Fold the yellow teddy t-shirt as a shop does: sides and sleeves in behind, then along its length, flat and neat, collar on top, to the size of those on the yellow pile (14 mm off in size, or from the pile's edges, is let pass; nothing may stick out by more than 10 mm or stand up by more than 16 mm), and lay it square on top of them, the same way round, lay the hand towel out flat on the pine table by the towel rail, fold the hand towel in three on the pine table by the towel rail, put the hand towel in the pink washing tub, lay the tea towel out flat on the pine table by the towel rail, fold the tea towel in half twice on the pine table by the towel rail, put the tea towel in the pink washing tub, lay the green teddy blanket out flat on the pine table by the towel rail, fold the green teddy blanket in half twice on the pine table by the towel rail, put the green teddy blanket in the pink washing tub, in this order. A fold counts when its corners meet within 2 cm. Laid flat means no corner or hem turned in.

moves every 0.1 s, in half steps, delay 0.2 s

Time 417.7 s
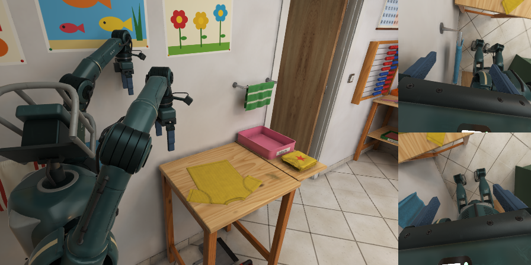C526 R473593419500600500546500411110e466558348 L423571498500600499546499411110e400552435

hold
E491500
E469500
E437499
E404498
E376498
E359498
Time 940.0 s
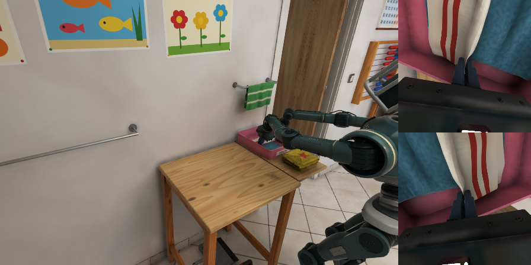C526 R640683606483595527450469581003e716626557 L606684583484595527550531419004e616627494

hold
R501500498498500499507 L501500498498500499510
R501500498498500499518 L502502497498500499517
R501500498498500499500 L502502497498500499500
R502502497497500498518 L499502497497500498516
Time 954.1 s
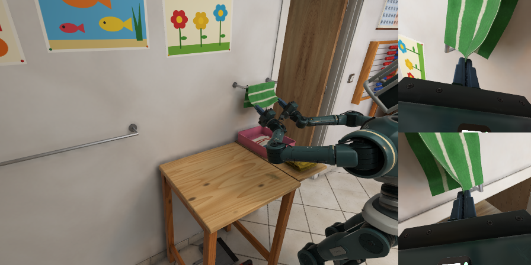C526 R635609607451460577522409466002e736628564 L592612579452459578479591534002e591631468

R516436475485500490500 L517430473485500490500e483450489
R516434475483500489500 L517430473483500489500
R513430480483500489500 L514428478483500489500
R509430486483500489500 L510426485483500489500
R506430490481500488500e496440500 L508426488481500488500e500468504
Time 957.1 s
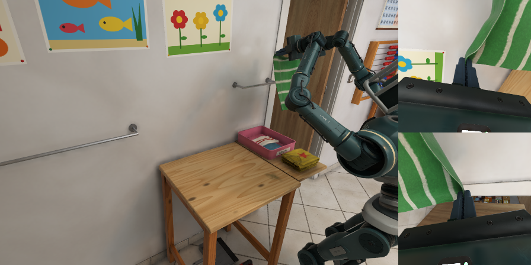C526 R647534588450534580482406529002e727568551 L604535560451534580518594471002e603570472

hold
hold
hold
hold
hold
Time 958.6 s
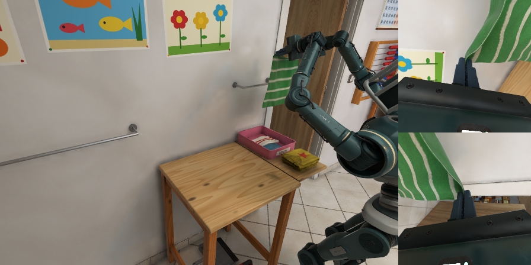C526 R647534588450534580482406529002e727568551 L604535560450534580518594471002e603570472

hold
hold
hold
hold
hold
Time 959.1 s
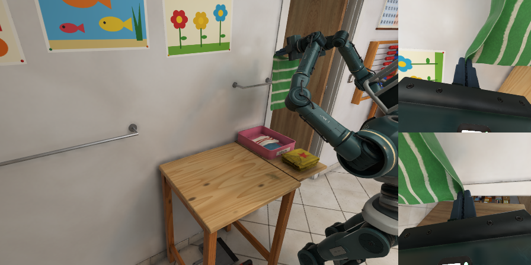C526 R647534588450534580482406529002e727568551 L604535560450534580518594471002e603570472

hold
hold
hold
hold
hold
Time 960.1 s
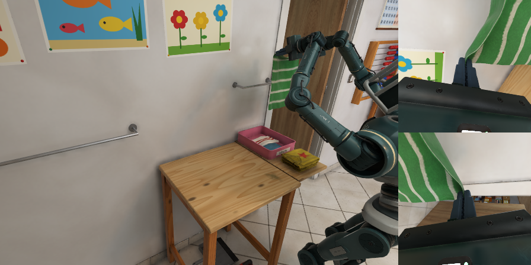C526 R647534588450534580482406529002e727568551 L604535560450534580518594471002e603570472

B500503500
B499506500
B498509500
R498500499 L499500497 B498512500
B498515500
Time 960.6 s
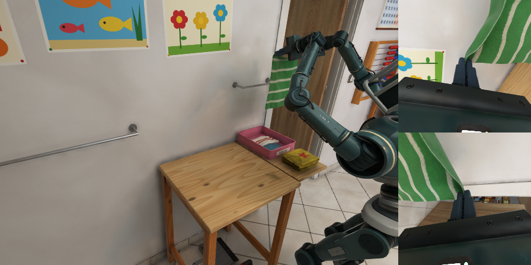C526 R646534587450534580482406529002e726568550 L603535559450534580518594471002e602570471

B497518500
B496521500
B496524500
B496527500
B496529500
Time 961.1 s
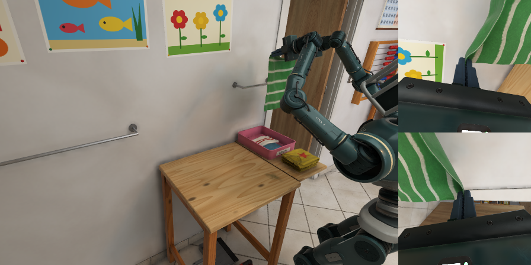C526 R638534581450534580482406529002e720568544 L596535552450534580518594471002e596570465

B496530499
B495532499
B494534500
B494536500
B494537500
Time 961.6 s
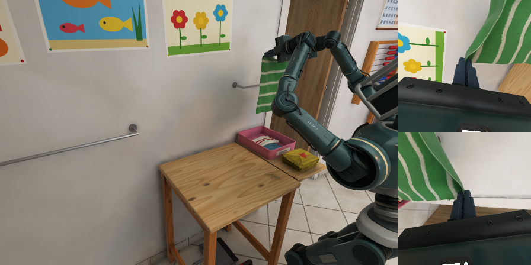C526 R626534570450534580482406529002e708568534 L584535542451534580518594471002e584570455

B494538500
B494539500
B494539500
B494540499
B494540499
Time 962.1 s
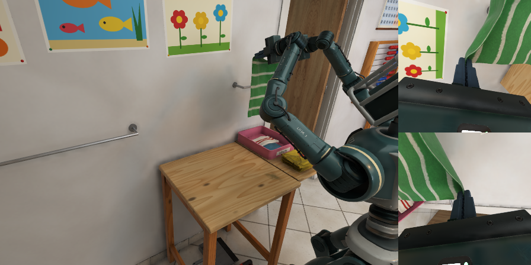C526 R611534556450534580482406529002e692568520 L568535528451534580518594471002e568570441

B494540500
B494539500
B494538500
B494537500
B494536500
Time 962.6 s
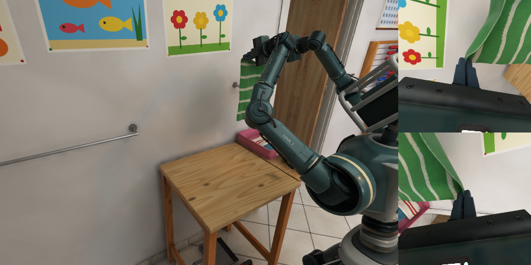C526 R594534542451534580482406529002e676568506 L552535514451534580518594471002e552570427

B495535500
B495533500
B495532500
B495530499
B496527499
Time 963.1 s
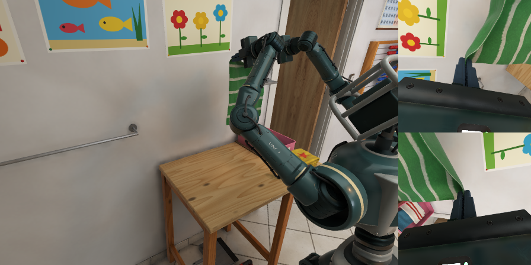C526 R580534530451534580482406529002e662568493 L537535501451534580518594471002e537570414

B496524500
B497522500
B497519500
B497516500
B498513500
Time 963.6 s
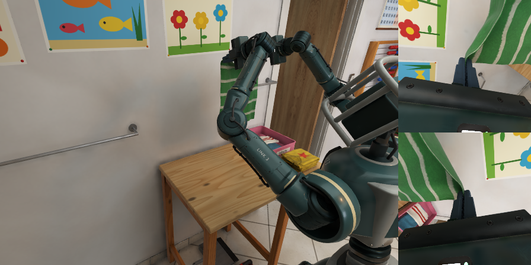C526 R569534520451534580482406529002e649568482 L526535492451534580518594471002e525570404

B499511500
B499508500
hold
hold
hold
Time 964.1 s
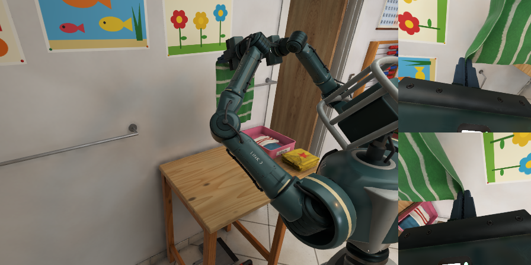C526 R565534517451534580482406529002e646568479 L522535488451534580518594471002e521570400

hold
hold
hold
hold
hold
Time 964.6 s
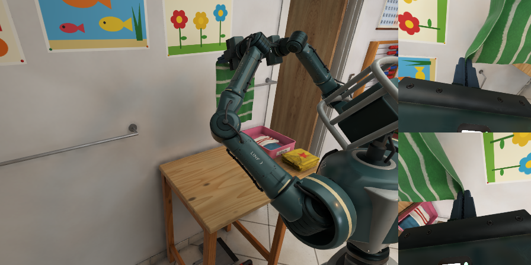C526 R565534517451534580482406529002e646568479 L523535488451534580518594471002e521570400

hold
hold
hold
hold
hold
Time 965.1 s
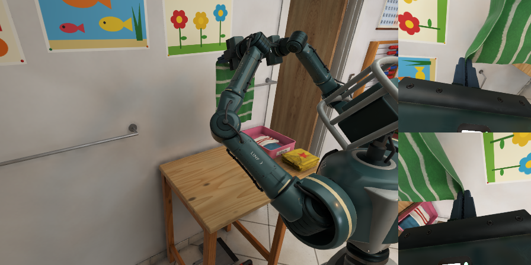C526 R565534517451534580482406529002e646568479 L523535488451534580518594471002e521570400

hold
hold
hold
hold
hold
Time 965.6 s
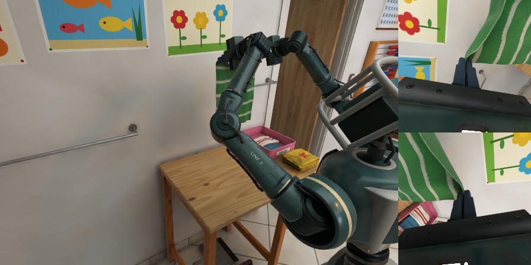C526 R565534517451534580482406529002e646568479 L523535488451534580518594471002e521570400

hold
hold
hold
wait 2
R493532515503500502500 L493532515503500502500
R488566530507500504500 L485566531507500504500
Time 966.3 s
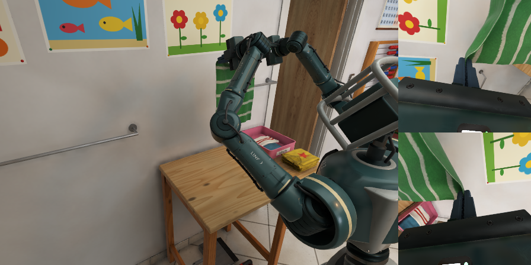C526 R565534517451534580482406529002e646568479 L523535488451534580518594471002e521570400

R484584540507500504500 L479584541507500504500
R484582537507500504500 L480580539507500504500
R485578531507500504500 L483576534507500504500
R487576532507500504500 L483576534507502504500
R487578536507500504500 L484580537507502504500
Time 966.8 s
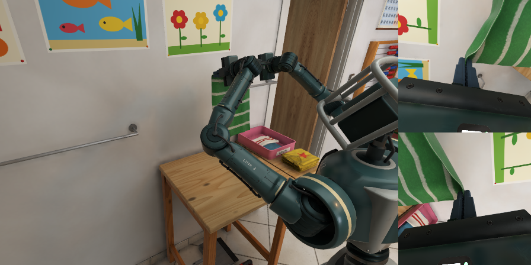C526 R562551525450527582486404523002e649580487 L519553497450527582514596477002e515581401

R485580535508500505500 L484580537508500505500
R485582535510500506500 L484580537510500506500e485550498
R484582537510500506500 L481582538510500506500
R484584540510500506500e512550510 L481584538510500506500
R484584540512500507500 L483586539510500506500
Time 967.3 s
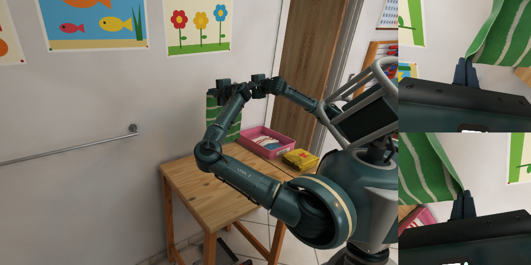C526 R558573534449518584491402516002e653595492 L514574506449518584509598485002e510595402

R484584540512500507500 L483586539510500506500
R484582537510498506500 L485582538510500506500
R488566526507498504500 L488564526508500505500
R496546514505500503500 L494546513
R500534507 L497536505502500501500
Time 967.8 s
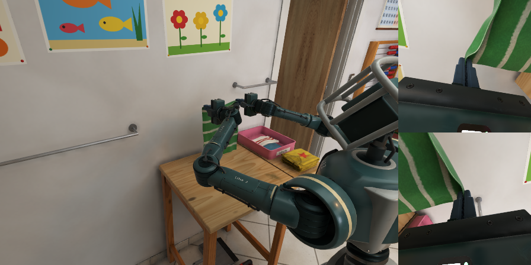C526 R554595545448507585496400506002e655610494 L510596517448508585504600493002e510610403

R497536508502500501500 L497536505503500502500
R496536510503500502500 L495538508
R497534508 L495534508503500502500
R500520504 L500520504e499506497
hold
